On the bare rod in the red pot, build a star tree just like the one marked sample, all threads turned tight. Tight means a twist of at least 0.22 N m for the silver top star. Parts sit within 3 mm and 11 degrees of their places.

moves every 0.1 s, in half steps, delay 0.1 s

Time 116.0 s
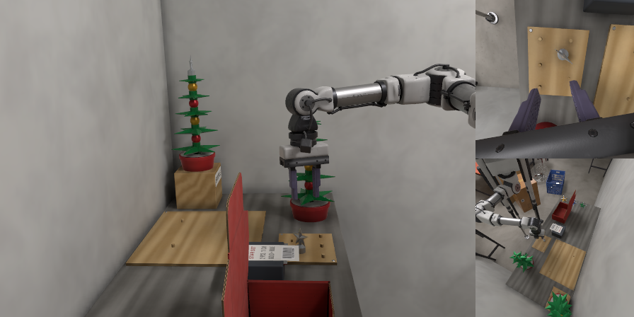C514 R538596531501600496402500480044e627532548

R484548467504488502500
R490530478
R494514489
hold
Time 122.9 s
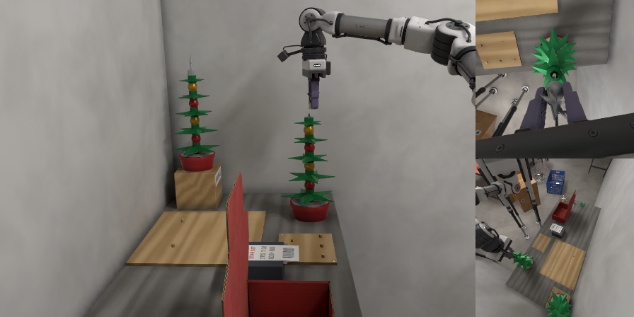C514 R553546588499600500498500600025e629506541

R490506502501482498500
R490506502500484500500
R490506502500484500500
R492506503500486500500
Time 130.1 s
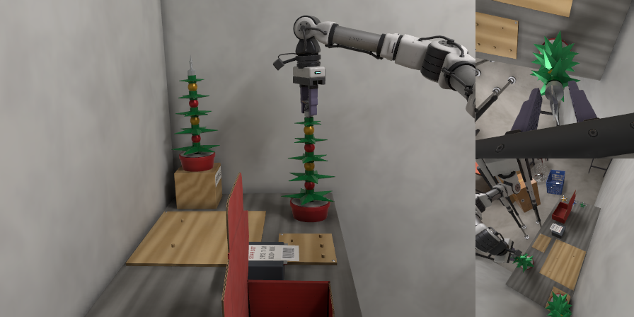C514 R550551589501600500470500596033e626516545

hold
R499500502500502500500
R499500502500520500500
R500500500500542500500
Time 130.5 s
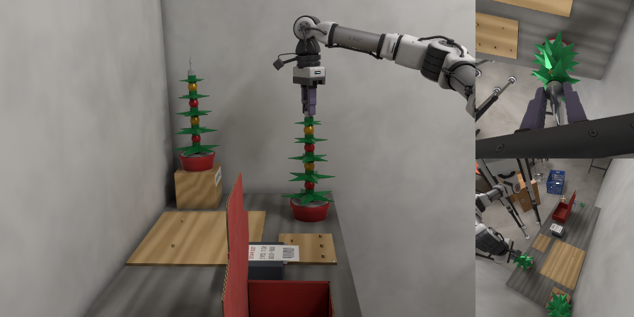C514 R550551588501600500472500596025e625516545

R500500500502572501500
R499500502502598501500
R499500502500612500500
R499500502501614498500
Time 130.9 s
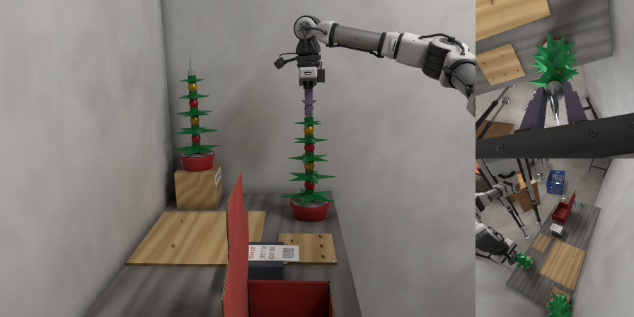C514 R550551588500600500529500596025e626515544

R499500502501614498500
R500500500501614498500
R500500500503614499500
R499500502503614499500
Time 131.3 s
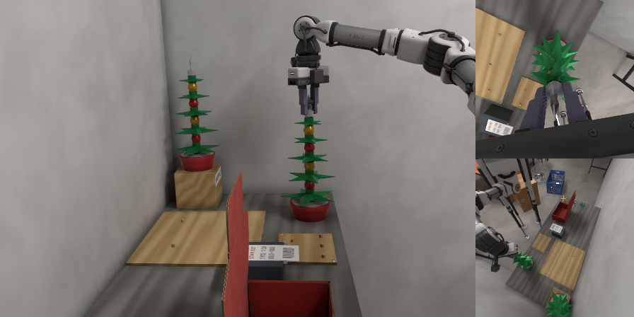C514 R550551588500600500590500543025e626512543

R499500502501614498500
R499500502501614498500
R499500502501614498500
R500502500501614498500
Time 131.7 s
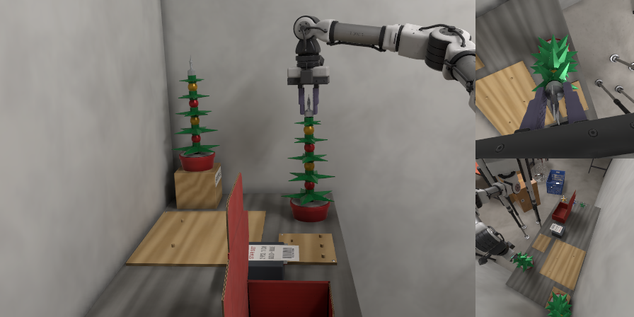C514 R550551588500600500592500462025e626509542

R500502500501614498500
R500502500500614500500
R500502500500614500500
R500502500500612500500
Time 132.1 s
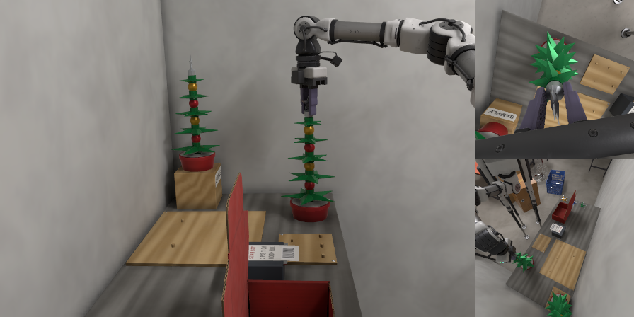C514 R550551588500600500534500406025e626505540

R500502500500592500500
R500502500498564499500
R500502500498536499500
hold
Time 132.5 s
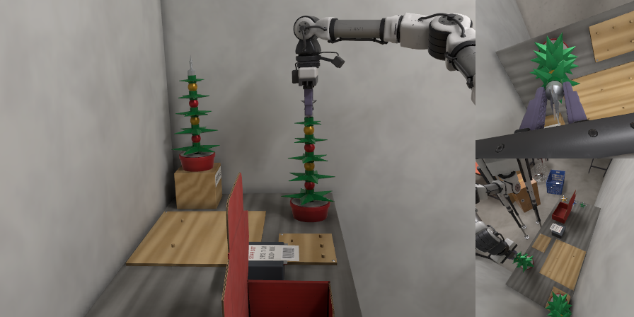C514 R550551588500600500476500403025e626501539

hold
R500502500500500500531
hold
hold
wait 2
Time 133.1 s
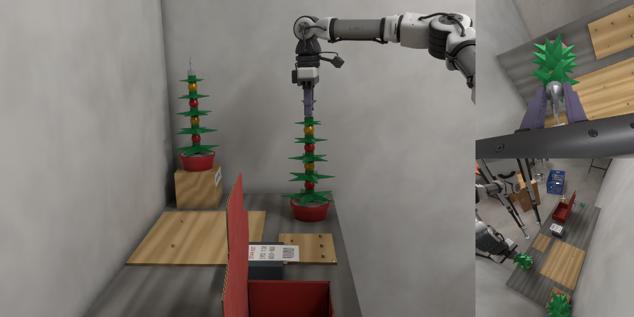C514 R550551588500600500472500404025e625501539

hold
hold
hold
R500498500500498500500
R500498500500480500500
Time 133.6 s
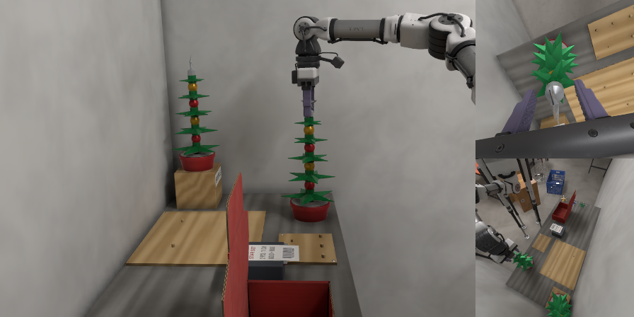C514 R550551588500600500473500404056e625501539

R500498500500454500500
R500500500500422500500
R499500502500396500500
R499500502500382500500
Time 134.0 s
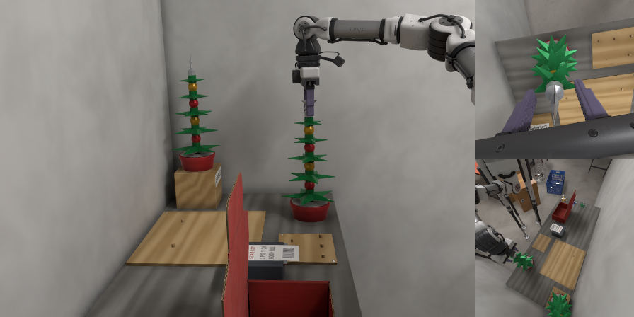C514 R550551588500600500505500400056e626503539

R500500500500378500500
R500500500500378500500
R500500500500378500500
R500500500499378502500
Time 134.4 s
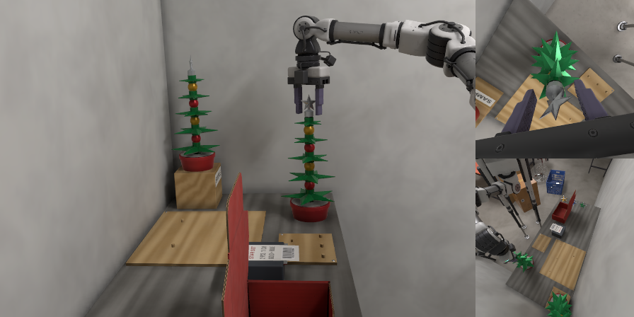C514 R550551589500600500580500440056e626507541

R500500500500378500500
R500500500500378500500
R500500500500378500500
R500500500500378500500
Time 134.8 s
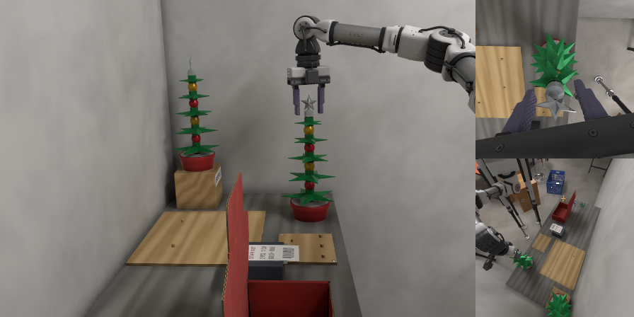C514 R550551589500600500597500524056e626510543

R500500500500378500500
R500500500499378502500
R500500500499378502500
R500502500500378500500
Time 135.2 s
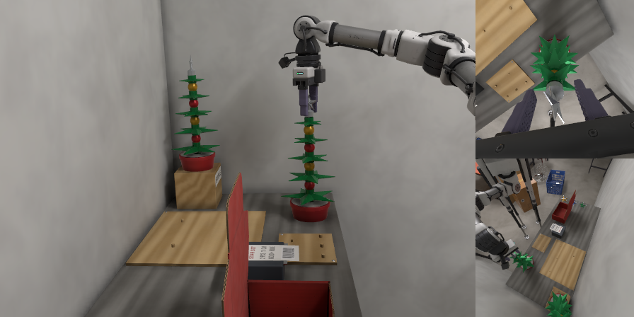C514 R550551589500600500542500591056e626513544

R500500500500378500500
R500500500500378500500
R500500500500380500500
R500500500500378500500
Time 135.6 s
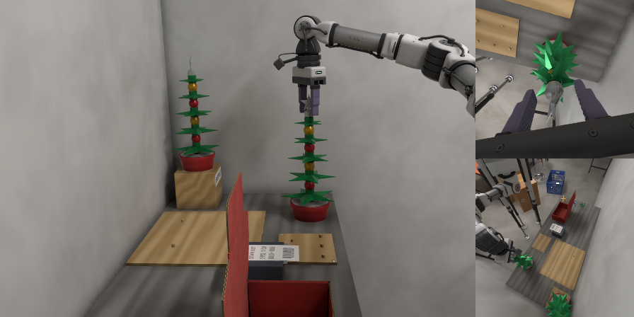C514 R550551589500600500456500590056e626516545

R500500500500378500500e498492499
R500500500500378500500
R500500500500378500500
R500500500498378499500
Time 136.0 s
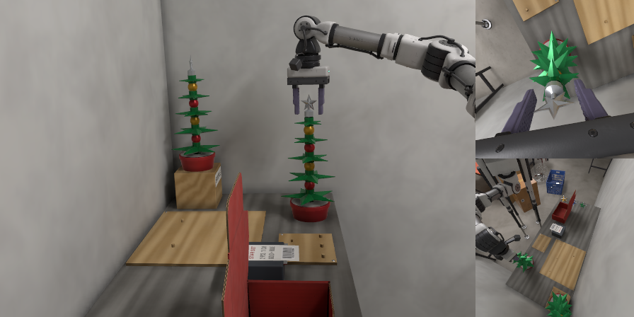C514 R550551589500600501402500522056e626516545

R500500500498380499500
R500500500500402500500
R500500500500432500460
R500500500500464500460
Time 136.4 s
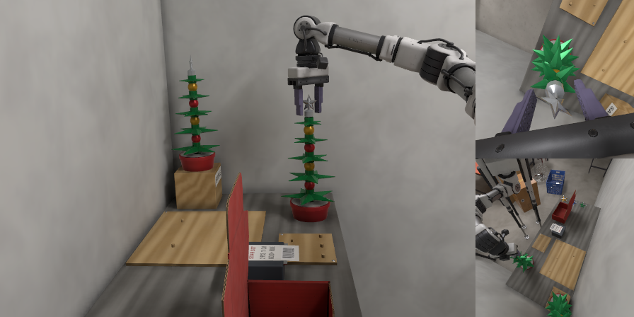C514 R550551589500600500418500443056e625518545

R500500500500486500460
hold
R500500500500500500462
hold
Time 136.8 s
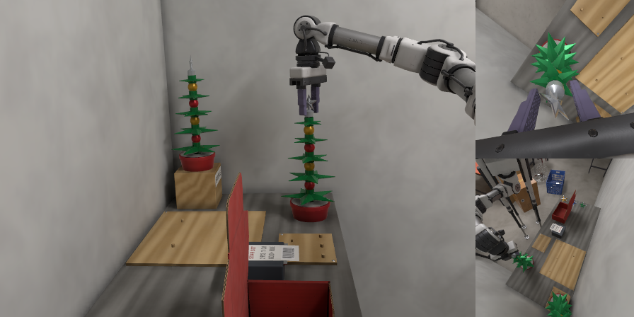C514 R550551589500600500429500430038e625518545

hold
hold
R500500500500502500500
R500502500500522500500
R500502500500546500500
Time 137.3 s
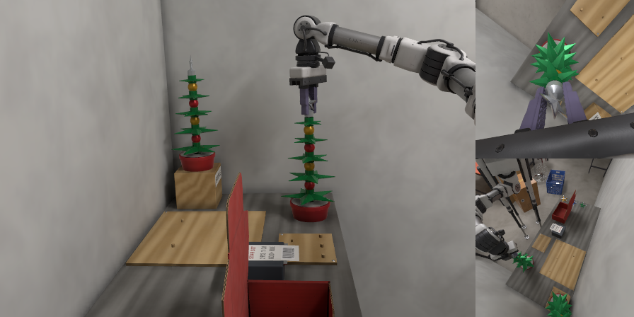C514 R550551588500600500428500430025e625518545

R500502500500578500500
R500502500500604500500
R500502500500618500500
R500502500500620500500
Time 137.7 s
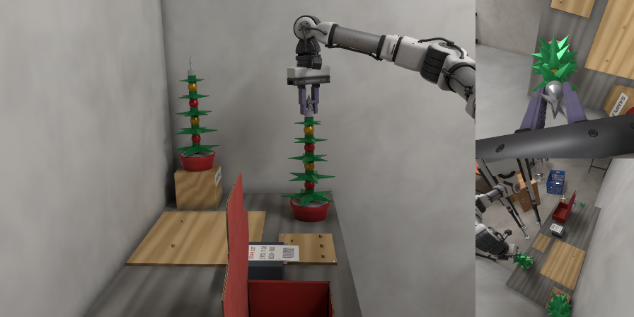C514 R550551588500600500403500476025e625517545

R500502500501622498500
R500502500501622498500
R500502500500622500500
R500502500500622500500
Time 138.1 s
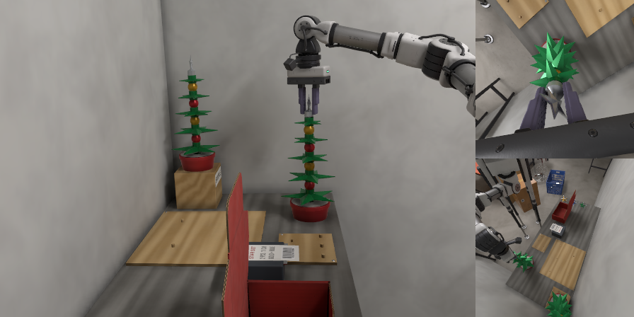C514 R550551588500600500420500560025e626515544

R500502500500622500500
R499502502501622498500
R499502502501622498500
R499502502500622500500
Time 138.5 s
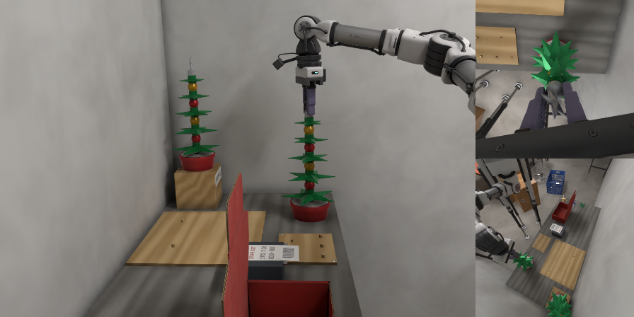C514 R550551588500600500496500600025e626512543

R499502502500622500500
R499502502501622498500
R499502502501622498500
R499502502503622499500
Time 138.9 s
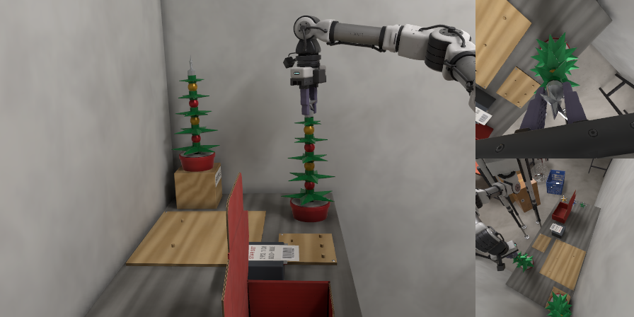C514 R550551588500600499575500566025e626509542

R499502502503622499500
R499502502501622498500e498488495
R499502502501624498500e496496498
R499502502501624498500
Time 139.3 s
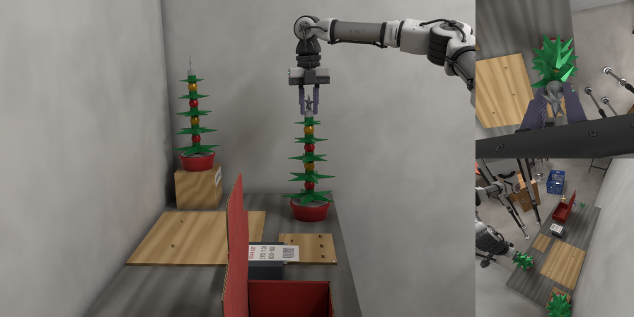C514 R550551588500600500598500483025e626505541

R499502502501622498500e497502501
R499502502501622498500
R499502502500622500500
R500502500500620500500
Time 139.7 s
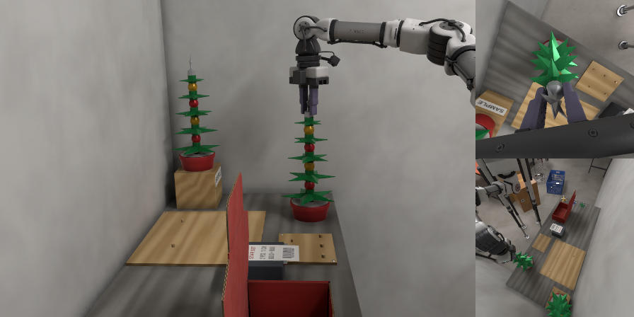C514 R550551588500600501548500412025e626505540

R500502500500598500500e497492497
R500502500498568499500
R500502500500536500500
R500502500500514500500
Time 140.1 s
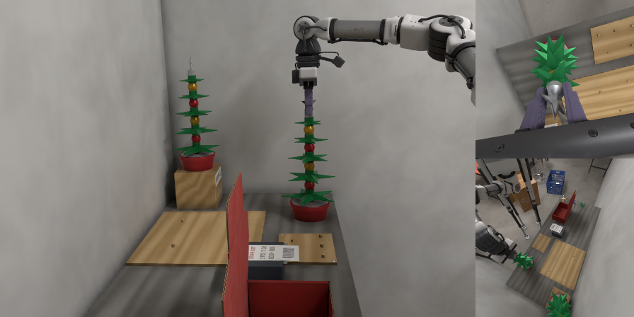C514 R550551588500600500479500402025e626502539

hold
hold
R500502500500500500532
hold
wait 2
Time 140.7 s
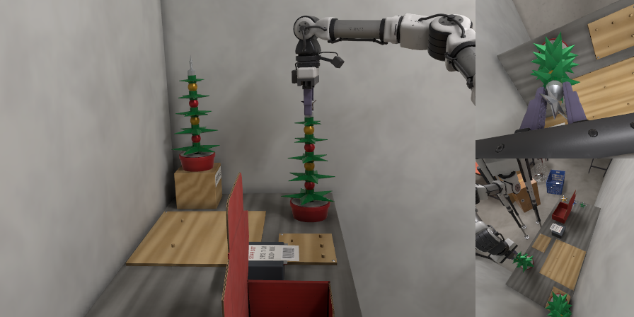C514 R550551588500600500472500404025e626502539

hold
hold
hold
hold
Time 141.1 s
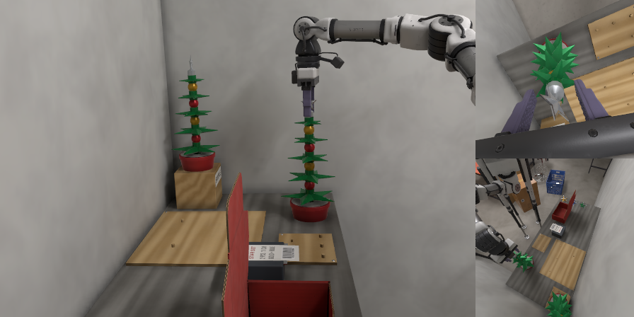C514 R550551588500600500473500404057e626502539

R500500500500490500500
R500502500500470500500
R500502500500444500500
R500500500500416500500
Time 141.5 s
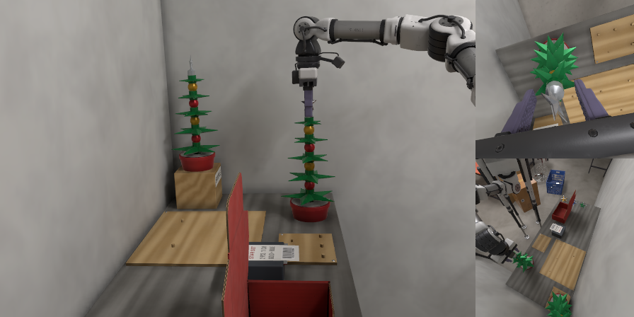C514 R550552588500600500487500401057e626502539

R500500500500396500500
R500500500500388500500
R500500500500388500500
R500500500500388500500
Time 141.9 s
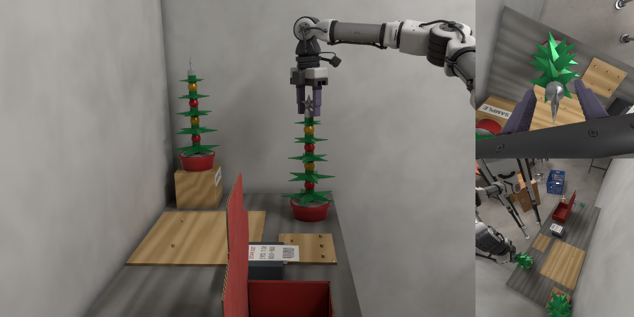C514 R550551588500600500559500419057e626506541

R500500500500388500500
R499500502500388500500
R500500500500388500500
R500500500500386500500
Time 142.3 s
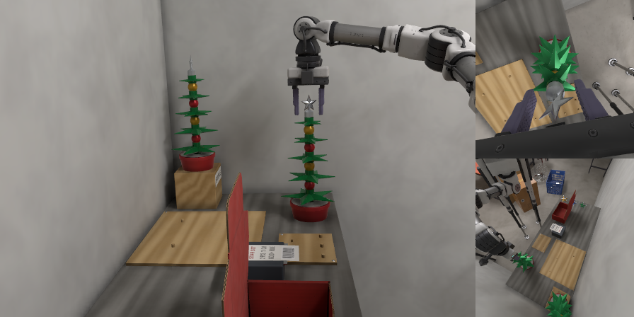C514 R550551589500600500599500487057e626509542

R500500500500386500500
R500500500500388500500
R500500500500388500500
R500500500500388500500
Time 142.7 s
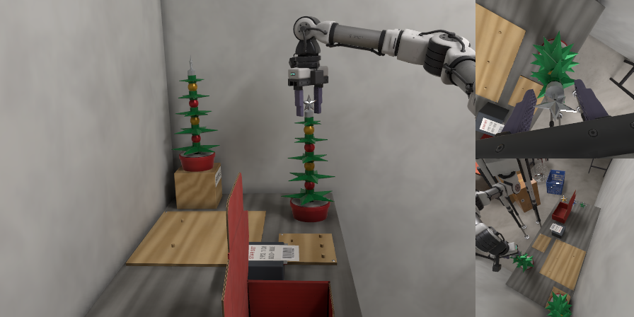C514 R550551589500600500576500565057e626512543

R500500500498388499500
R500502500498388499500
R500500500499398502500
R500500500499422502500
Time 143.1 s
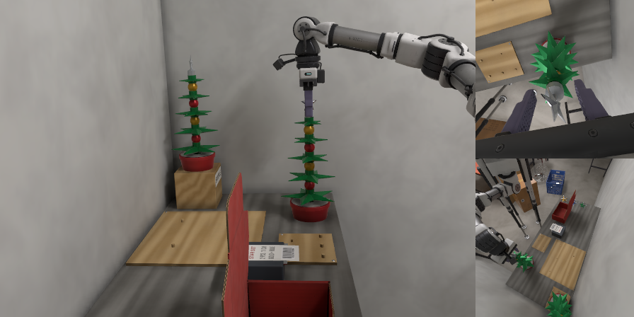C514 R550552589501600500505500600057e626515544

R502500501500452500460
R500500500500478500460
R500500500500494500460
hold
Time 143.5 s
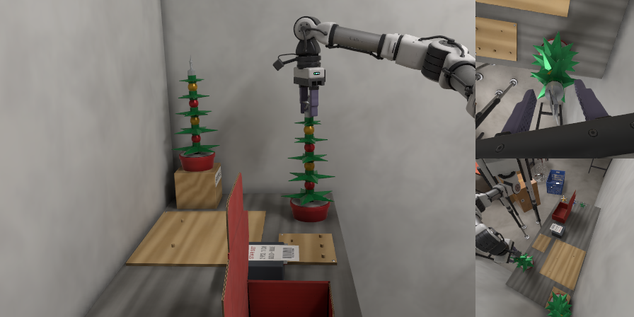C514 R550551589500600500475500597057e626516545

hold
R500500500500500500473
hold
hold
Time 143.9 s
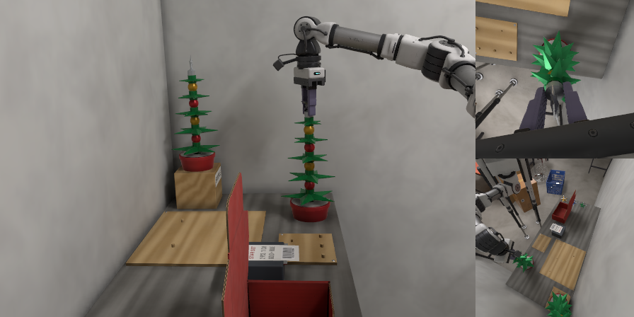C514 R550551588500600500475500597025e626516545

R499500502500510500500
R499500502500530500500
R500500500500556500500
R500500500500584500500
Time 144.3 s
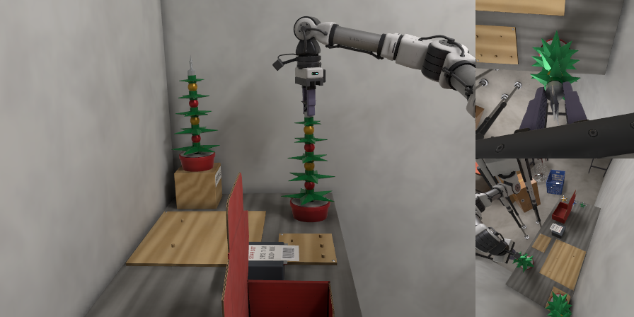C514 R550551588500600500489500599025e626516544

R499500502500604500500
R499500502501612498500
R499500502501614498500
R499500502501614498500
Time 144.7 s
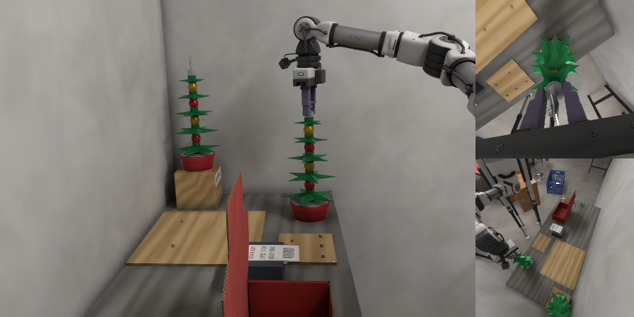C514 R550551588500600500551500586025e626514544

R499500502501612498500
R500500500503612499500
R500500500503612499500
R499500502501612498500
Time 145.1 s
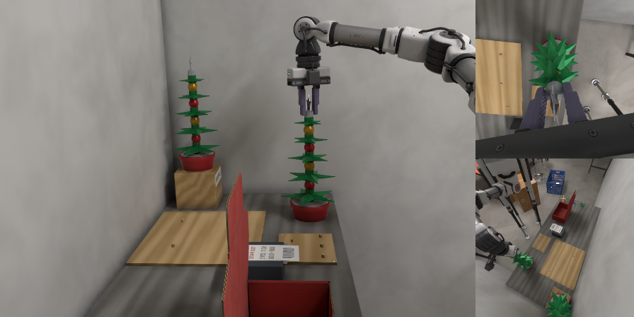C514 R550552588500600500599500511025e626511543

R499500502501612498500
R500502500501612498500
R500502500500612500500e502490496
R499502502500612500500
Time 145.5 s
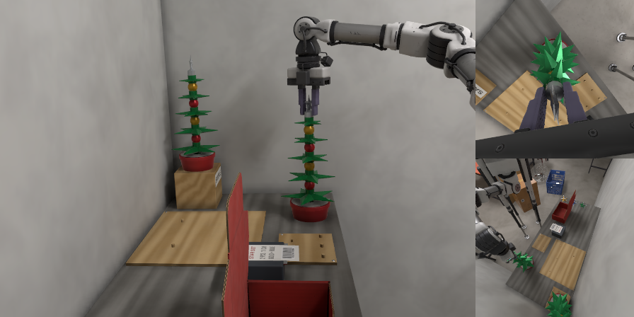C514 R550552588500600500576500435025e626507541

R499502502500612500500
R500502500501614498500
R500502500501604498500
R500502500500576500500
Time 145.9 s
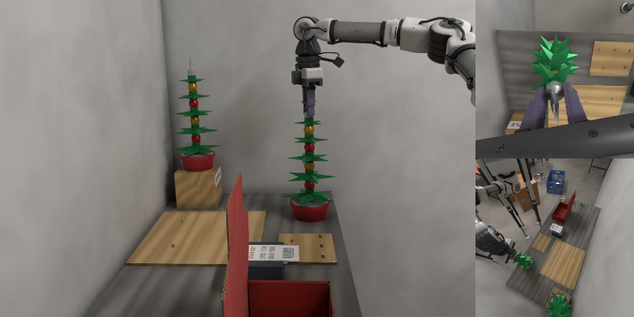C514 R550552588500600500504500400025e626504540

R500502500500548500500
R500502500500522500500
hold
hold
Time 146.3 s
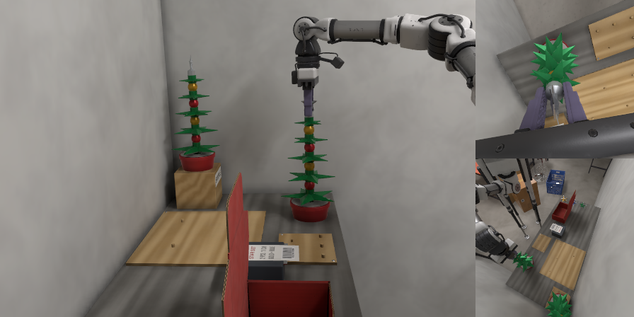C514 R550552588500600500474500403025e626502539

R500502500500500500531
hold
hold
hold
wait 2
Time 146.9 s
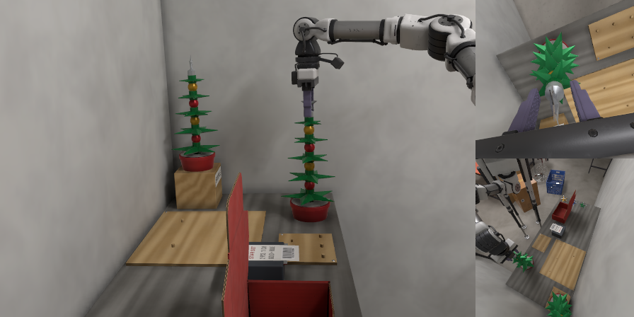C514 R550552588500600500474500403045e626502539

hold
hold
R500498500500490500500
R500498500500468500500
R500498500500440500500
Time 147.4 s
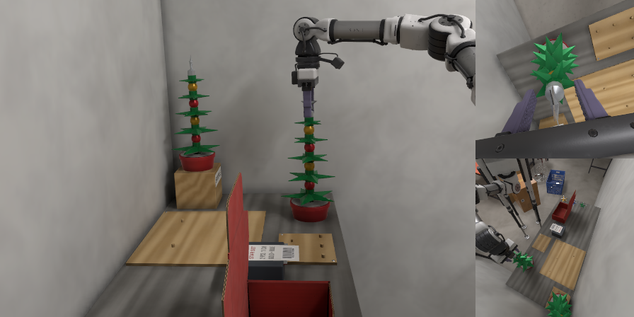C514 R550552588500600500475500403056e626502539

R500500500500408500500
R499500502500388500500
R500500500498380499500
R500500500500378500500
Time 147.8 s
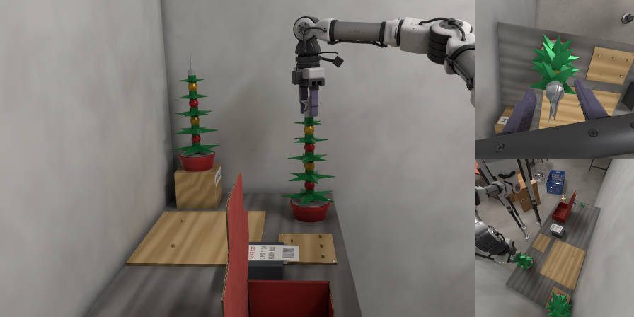C514 R550551589500600500536500407056e626505540

R500500500499378502500
R500500500499378502500
R500500500500378500500
R500500500500378500500
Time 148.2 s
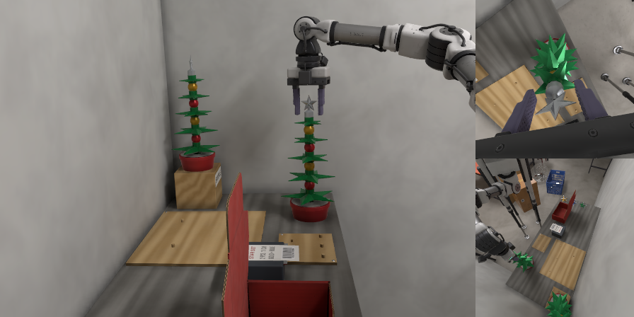C514 R550551589500600500595500470056e626509542

R500500500500378500500
R500500500500378500500
R500500500500378500500
R500500500500378500500
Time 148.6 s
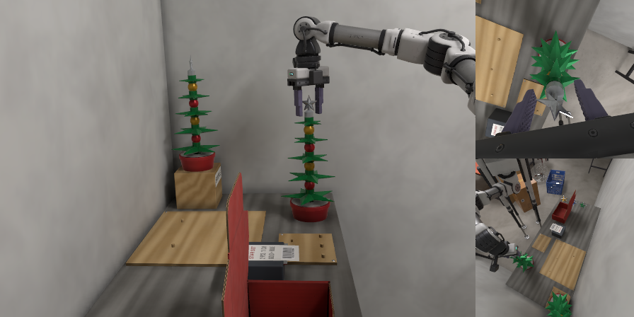C514 R550551588500600500583500555056e626512543

R500500500499378502500
R500500500499378502500
R501500503500378500500
R500500500500378500500
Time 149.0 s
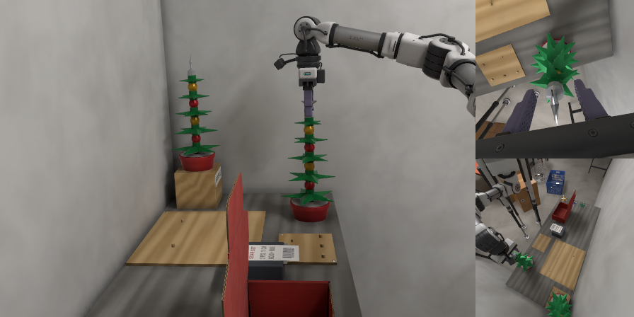C514 R550551588500600500509500600056e626515544

R500502500500378500500
R500500500500378500500
R500500500500378500500e501494498
R498500499500378500500
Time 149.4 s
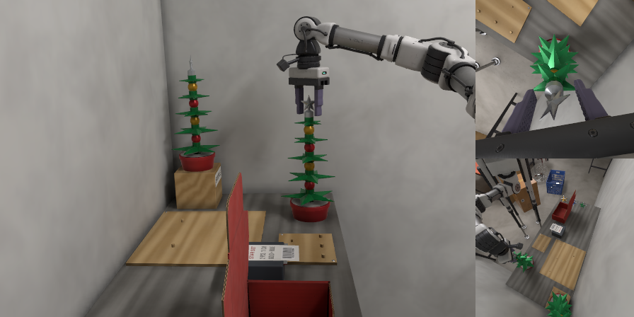C514 R550552589500600500436500577056e626517545

R500500500500378500500
R500500500498378499500
R500500500498378499500
R500500500500390500500
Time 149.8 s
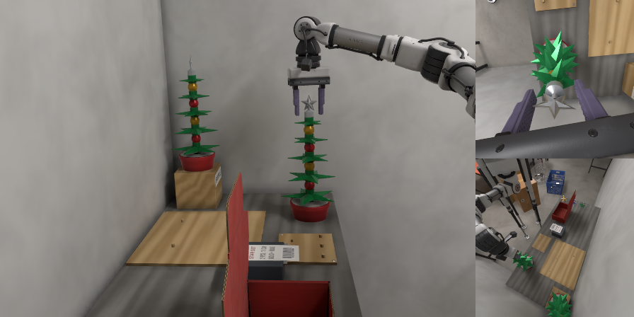C514 R550551589500600500401500487056e626517545

R500500500500416500500
R500500500500448500460
R500500500500476500460
R500500500500494500460
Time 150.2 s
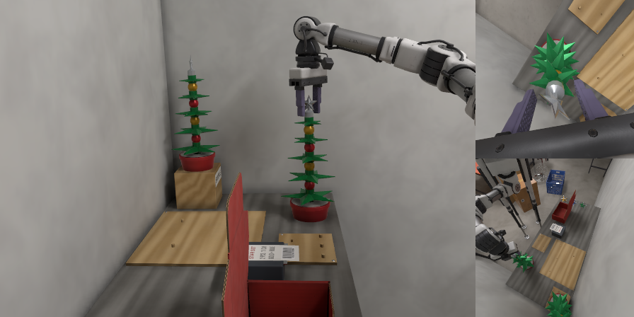C514 R550551589500600500425500434056e625519545

R500500500500500500460
hold
hold
hold
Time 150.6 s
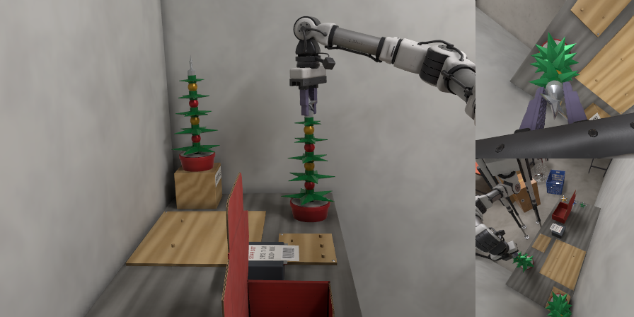C514 R550551588500600500429500429025e625519545

hold
R500500500500510500500
R500500500500532500500
R500500500500560500500
R500500500500592500500
